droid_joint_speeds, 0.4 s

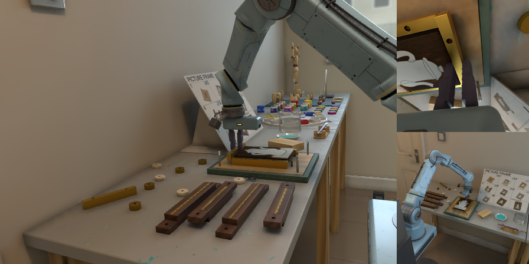R joints 0 41 -35 100 14 57 27, 538 -209 55, 0 0 -100, 100 -1 0, 10. Torso joints 397. Base. Camera 203 691 304, 44 -87 -20, -90 -43 -7

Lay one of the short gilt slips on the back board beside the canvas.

[0.00, 0.00, 0.00, 0.00, 0.00, 0.00, 0.00, 0.65, 0.000, 0.000, 0.000, 0.000]
